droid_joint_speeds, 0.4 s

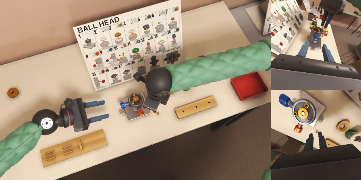R joints 104 38 -92 128 102 -88 41, 553 -46 100, 0 0 -100, 76 -65 0, 18. L joints 96 73 -101 132 145 -30 117, 577 148 108, 8 -94 -34, -100 -8 0, 45. Torso joints 463. Camera 295 99 950, 36 -10 -93, -26 -97 0

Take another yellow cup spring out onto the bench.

[0.14, -0.28, -0.07, -0.38, 0.12, 0.05, 1.44, 0.84, 0.01, 0.00, 0.00, 0.00, -0.01, 0.01, 0.01, 0.59, 0.000]
